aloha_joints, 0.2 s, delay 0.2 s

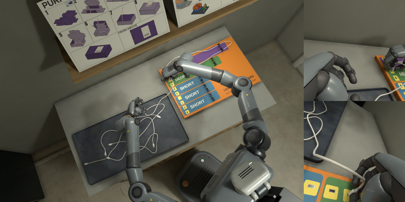R joints 53 60 -57 67 107 -52 -39, 669 -328 29, -6 5 -100, 70 71 -1, 4, tips 18 32 107, 25 61 109, 6 44 76, -13 40 68. L joints 71 33 -69 69 111 -40 29, 662 -76 116, -41 -65 -64, -90 39 18, 9, tips 17 -28 107, 25 -64 109, 6 -44 75, -13 -41 66. Torso joints 648. Base. Camera 325 154 1508, 22 -19 -96, -78 -62 -5
[1.233, 0.582, -1.197, 1.198, 1.940, -0.706, 0.503, 0.09, 0.017, -0.028, 0.107, 0.025, -0.064, 0.109, 0.006, -0.044, 0.075, -0.013, -0.041, 0.066, 0.925, 1.054, -0.992, 1.174, 1.864, -0.912, -0.689, 0.04, 0.018, 0.032, 0.107, 0.025, 0.061, 0.109, 0.006, 0.044, 0.076, -0.013, 0.040, 0.068, 0.648, 0.000, 0.000, 0.000]

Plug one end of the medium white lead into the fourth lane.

[1.232, 0.581, -1.197, 1.196, 1.940, -0.706, 0.501, 0.10, 0.017, -0.028, 0.107, 0.026, -0.064, 0.109, 0.006, -0.044, 0.075, -0.013, -0.041, 0.066, 0.910, 1.092, -1.009, 1.263, 1.807, -0.841, -0.655, 0.04, 0.018, 0.032, 0.107, 0.025, 0.061, 0.109, 0.006, 0.043, 0.075, -0.013, 0.040, 0.067, 0.648, 0.000, 0.000, 0.000]
